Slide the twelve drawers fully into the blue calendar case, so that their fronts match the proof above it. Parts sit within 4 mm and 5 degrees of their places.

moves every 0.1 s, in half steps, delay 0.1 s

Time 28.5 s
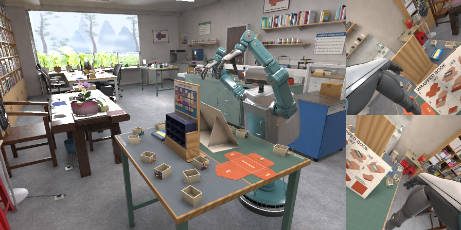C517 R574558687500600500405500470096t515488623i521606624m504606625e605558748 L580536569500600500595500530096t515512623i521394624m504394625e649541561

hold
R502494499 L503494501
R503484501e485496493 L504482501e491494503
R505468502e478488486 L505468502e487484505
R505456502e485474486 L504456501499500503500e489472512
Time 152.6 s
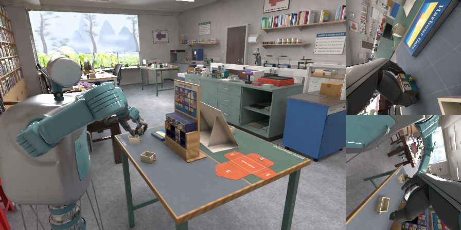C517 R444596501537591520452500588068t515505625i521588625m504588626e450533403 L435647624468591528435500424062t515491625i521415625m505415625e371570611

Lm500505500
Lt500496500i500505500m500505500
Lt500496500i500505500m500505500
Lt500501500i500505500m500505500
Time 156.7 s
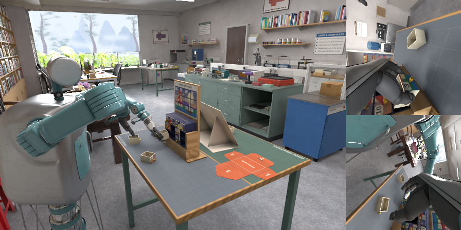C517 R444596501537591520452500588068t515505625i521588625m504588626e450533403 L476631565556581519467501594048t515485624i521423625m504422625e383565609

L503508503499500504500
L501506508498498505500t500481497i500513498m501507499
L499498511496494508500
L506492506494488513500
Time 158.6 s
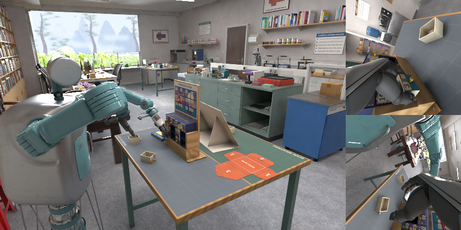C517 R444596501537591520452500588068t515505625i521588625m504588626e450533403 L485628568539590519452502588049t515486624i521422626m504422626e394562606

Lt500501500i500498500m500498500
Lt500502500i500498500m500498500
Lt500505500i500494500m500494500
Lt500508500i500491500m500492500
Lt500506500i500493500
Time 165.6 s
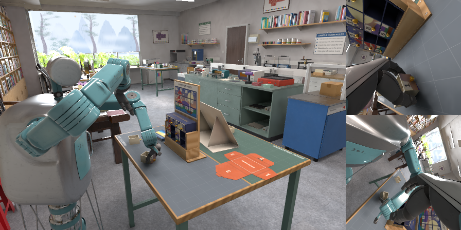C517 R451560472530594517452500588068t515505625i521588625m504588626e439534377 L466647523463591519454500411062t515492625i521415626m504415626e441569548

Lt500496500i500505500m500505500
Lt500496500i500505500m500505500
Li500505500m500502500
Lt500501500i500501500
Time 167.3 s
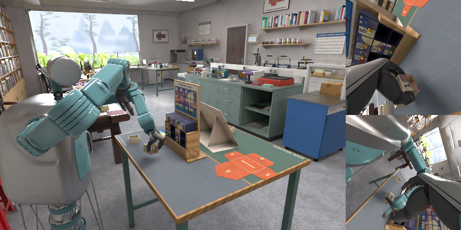C517 R451560472530594517452500587068t515505625i521588625m504588626e439534377 L471631523464591519424483438048t515486624i521423625m504423625e437557559

L529488509481552506500e481490543
L524490509485556501500e478492546
L518486504489560498500e477496544
L515476499491562492500e474490543
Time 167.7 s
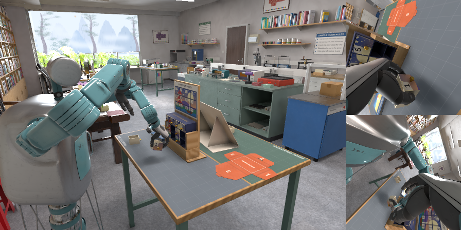C517 R451560472530594517452500588068t515505625i521588625m504588626e439534377 L477628525466592521408472473048t515486624i521423625m504423625e433555568

R500500500 L513472494492562490500e474490541
L516478490492562488500e476496536
L523488488492562488500
L525494485493562486500
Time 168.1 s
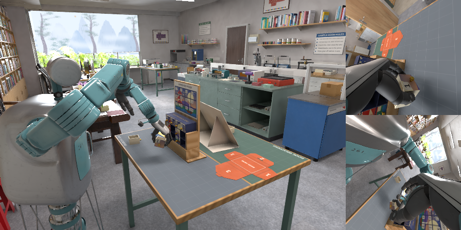C517 R451560472530594517452500588068t515505625i521588625m504588626e439534377 L481623524484595527404478519048t515486624i521423625m504423625e428553577

L521498487499562484500
L514496491506560479500
L509492495511558475500e481498524
L503490497512556473500
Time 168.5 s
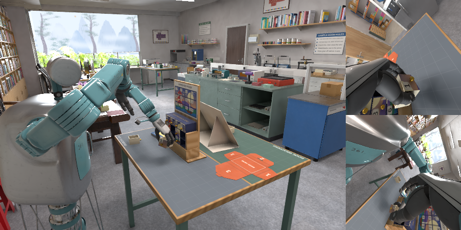C517 R451560472530594517452500588068t515505625i521588625m504588626e439534377 L486622521509596528421489560048t515486624i521423625m504423625e425556582

L502490499512554468500
L504492507512552466500
L513492513509550470500
L527492518506536479500
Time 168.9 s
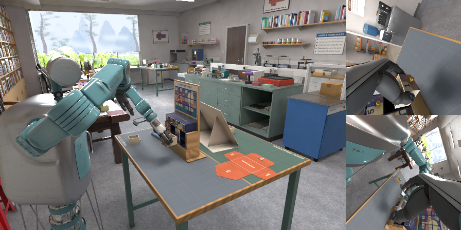C517 R451560472530594517452500587068t515505625i521588625m504588626e439534377 L488619521541587526450498586048t515486624i521423625m504423625e419557588

L534496520502518489500
L525498512501508496500
hold
L501500502
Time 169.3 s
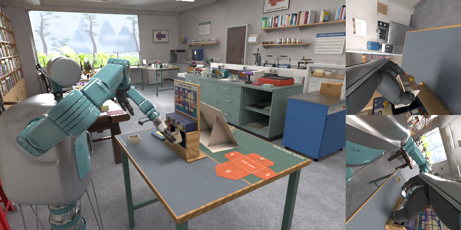C517 R451560472530594517452500588068t515505625i521588625m504588626e439534377 L494618524554582520466500594048t515486624i521423625m504423625e417557590

hold
hold
hold
L508500504502500495500
L513500506503502490500
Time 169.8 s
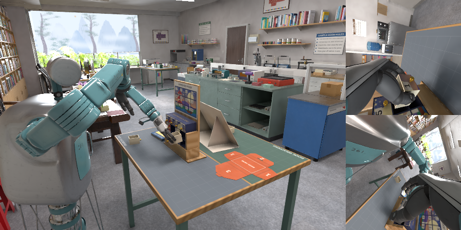C517 R451560472530594517452500588068t515505625i521588625m504588626e439534377 L495618525555581520466500594048t515486624i521423625m504423625e417557590

L513500508t500481497m501507498
L511500507e501492497
L508504504498500501500
L505508502499500503500
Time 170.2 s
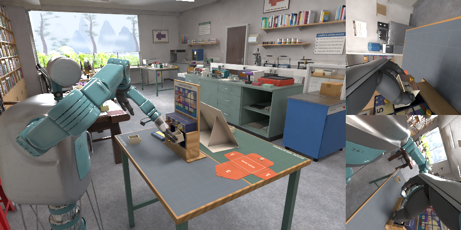C517 R451560472530594517452500588068t515505625i521588625m504588626e439534377 L497618526558579520467500594048t515486624i521423625m504423625e417557590

L500506506498498507500
L499498511497494510500
L506492506494490513500
L515490501493486517500
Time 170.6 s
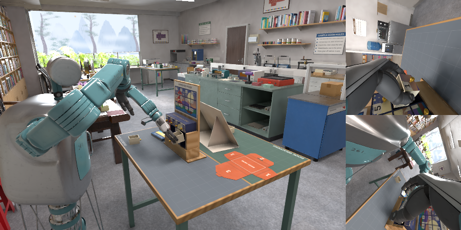C517 R451560472530594517452500588068t515505625i521588625m504588626e439534377 L498619527554582520465500594048t514486624i521423625m504422625e417555590

L519490500493484517500
L520492502496488512500
L520494504496492508500
L523494505498492505500
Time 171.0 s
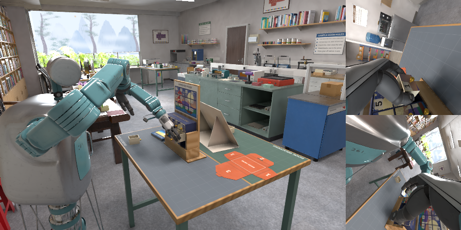C517 R451560472530594517452500588068t515505625i521588625m504588626e439534377 L501617527543588521456500590048t514486624i522423625m504422625e420553586

L525494506
L526496508500496500500t503481497
L517498507
hold
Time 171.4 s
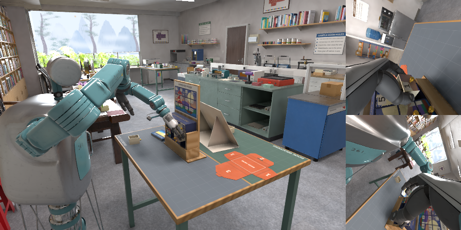C517 R451560472530594517452500588068t515505625i521588625m504588626e439534377 L506616529540589521453500588048t514486624i522423625m504422625e423553584

hold
hold
Lt501490499i500506499m500504499
Lt499500500i500501500m500500501
Lt500501500i500499500m500499500
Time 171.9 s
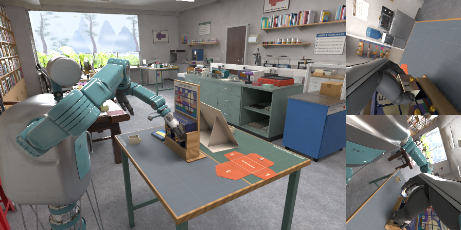C517 R451560472530594517452500588068t515505625i521588625m504588626e439534377 L506616529540589522452500588049t515486624i522423625m504422625e423553583

Lt500501500i500498500m500498500
Lt500501500i500498500m500498499
Lt500502500i500497500m500497500
Lt500508500i500491500m500492500
Lt500507500
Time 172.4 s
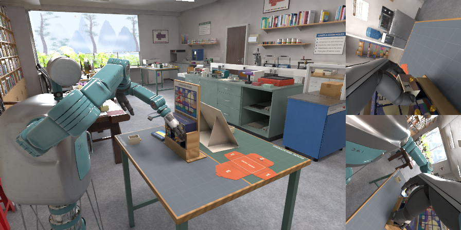C517 R451560472530594517452500588068t515505625i521588625m504588626e439534377 L506616529540589522452500588054t515489624i522420625m504419625e423553584

Lt500504500
Li499498500
L487500494499500503500
L464498481498500505500e491484505
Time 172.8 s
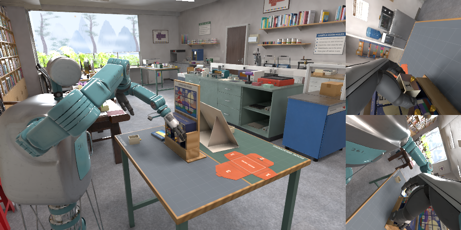C517 R451560472530594517452500588068t515505625i521588625m504588626e439534377 L506616529540589522452500588068t515495624i522412625m504412625e423553584

L452494483498498505500e483478512
L452492502
L467494522
L488494534
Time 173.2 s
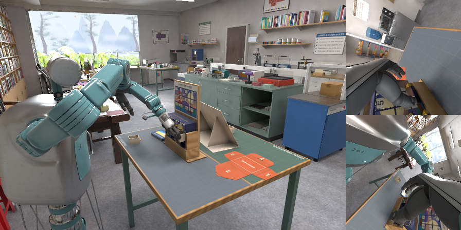C517 R451560472530594517452500588068t515505625i521588625m504588626e439534377 L498615527538590521451500587068t515495624i521412625m504412625e419550586

L512496534
L531498529
L535500522
L529502516
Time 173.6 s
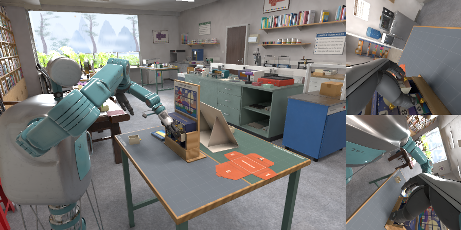C517 R451560472530594517452500588068t515505625i521588625m504588626e439534377 L499614534537590521451500587068t515495624i521412625m504412625e417552589

L520500510
L513500508
L508500506
hold
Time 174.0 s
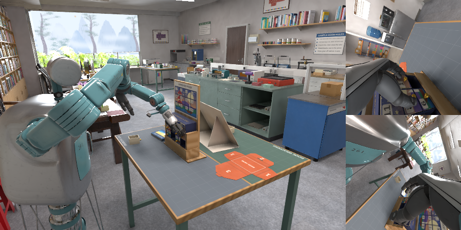C517 R451560472530594517452500588068t515505625i521588625m504588626e439534377 L504614536537591520452500587068t515495624i521412625m504412625e419553588

Lm499499500
hold
hold
L476498485t500502500i500498500m498496500e492482503
L450494473500496500500m498495500e482472508
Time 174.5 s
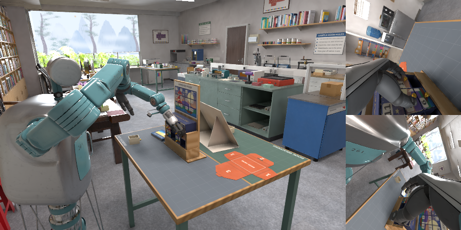C517 R451560472530594517452500588068t515505625i521588625m504588626e439534377 L504614536537591520452500588068t515495624i521412625m505413625e419554588

L434488474501478502500m500498500e478482516
L435482482499458503500e480490515
L451476493498446501500e491486503
L466478505498440501500e502486493
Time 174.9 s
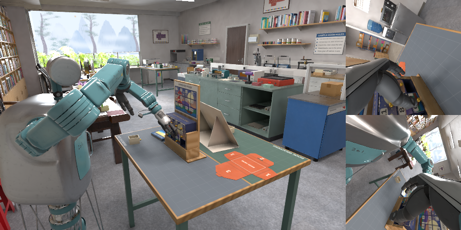C517 R451560472530594517452500587068t515505625i521588625m504588626e439534377 L492612532533591526439500579072t515497624i521410625m504409625e415550591

L470486517498438501500e505484490
L470492525498438501500
L469498534500438500500
L469504540500440500500
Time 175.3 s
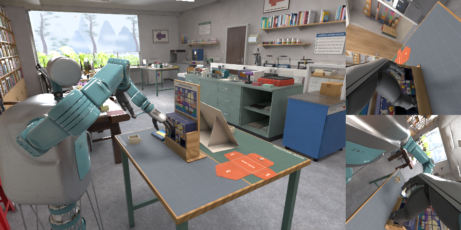C517 R451560472530594517452500587068t515505625i521588625m504588626e439534377 L484609536519591537411500545072t515497624i521410625m504409625e415546589

L469508545500440500500
L469510546500438500500e509498490
L468512549500438500500e506496494
L469512551501440502500e506500494
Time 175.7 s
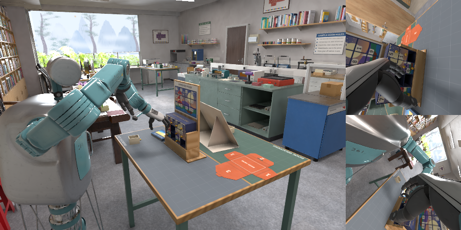C517 R451560472530594517452500588068t515505625i521588625m504588626e439534377 L477610545501591541400501502072t515497624i521410625m504409625e416546588

L469514553501440502500e505502496
L468514555500438500500e501496497
L468514555500438500500
L469516557501440502500
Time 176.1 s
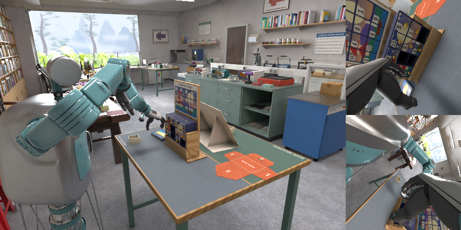C517 R451560472530594517452500588068t515505625i521588625m504588626e439534377 L469613556483591537409500458072t515497624i521410625m504409625e417546587

L468518560501440502500
L466518560500440500500e491510511
L468516560500440500500e489508512
L468516560501440502500e489516517
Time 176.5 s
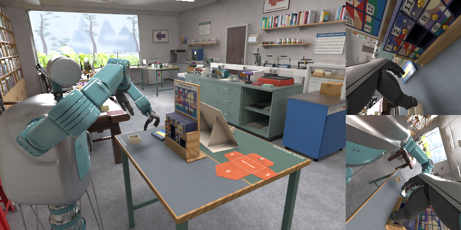C517 R451560472530594517452500588068t515505625i521588625m504588626e439534377 L462616568468591526437500422072t515497624i521410625m504409625e416549589

L466518560501440502500e484520520
L466518560500440500500
L464516561500440500500
L464518561501440502500
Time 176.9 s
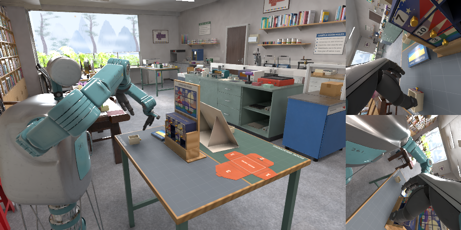C517 R451560472530594517452500588068t515505625i521588625m504588626e439534377 L454620581460591509477499403072t515497624i521410625m504409625e412553593

L462524557501440502500
L461530553500444500500
L464538536500462500500
L470542517501480502500
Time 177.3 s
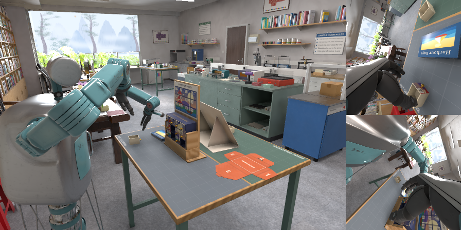C517 R451560472530594517452500588068t515505625i521588625m504588626e439534377 L446625592459591490521499402072t515497624i521410625m504409625e407558598

L484530503
L496512499502498499500
hold
hold
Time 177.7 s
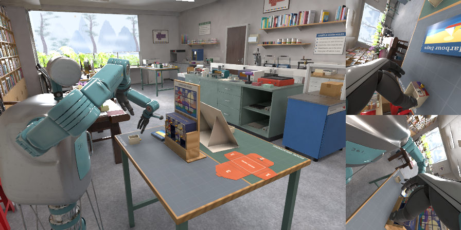C517 R451560472530594517452500588068t515505625i521588625m504588626e439534377 L442631594460591487530500405072t515497624i521410625m504409625e405561600

L500500500
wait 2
L490520497498500501500t500496500i500505500m500505500e498498501
L479540494t500495500i500504500m500502500
L476552491t500498500i500502500m500502500
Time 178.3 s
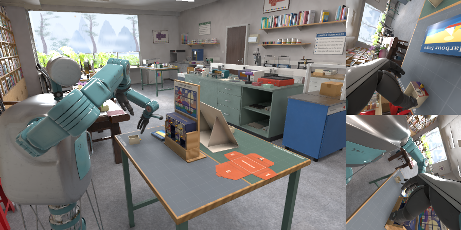C517 R451560472530594517452500588068t515505625i521588625m504588626e439534377 L441633594460591487530500405071t515496624i521411625m504410625e405561600

L474554492t500497500i500503500m500501500
L477550493t500491500i500507500m500504500
L481542494t500498500i500502500m500501500
L490524495t500501500i500498500m500501500
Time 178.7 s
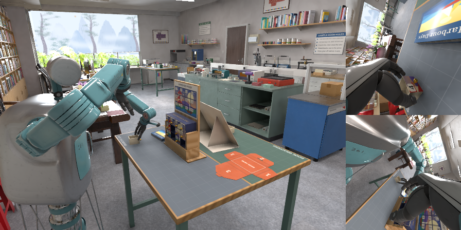C517 R451560472530594517452500587068t515505625i521588625m504588626e439534377 L436643593460591487530500405061t515491624i521416625m504413625e405565601

L497508499t500504500
hold
hold
Lt500497500i500503500m500503500
Lt500495500i500505500m500505500
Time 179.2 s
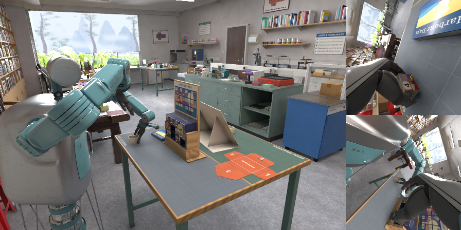C517 R451560472530594517452500588068t515505625i521588625m504588626e439534377 L435647592460591487530500405062t515492624i521414625m504414625e405567601

Li500505500m500505500
Lt500496500i500505500m500505500
Lt500496500i500505500m500505500
Lt500501500i500505500m500505500
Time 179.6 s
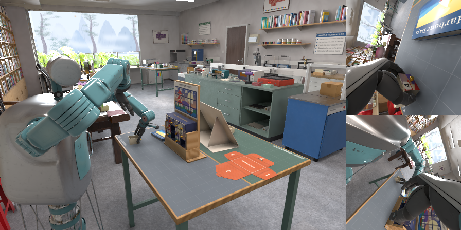C517 R451560472530594517452500588068t515505625i521588625m504588626e439534377 L435647592460591487530500405053t515487625i521420625m504420625e405567601

Lt500497500i500502500m500501500
Lt501488499i500505500m500501500
Lt501480497i500508499m500503499
Lt501480497i500510499m500505499
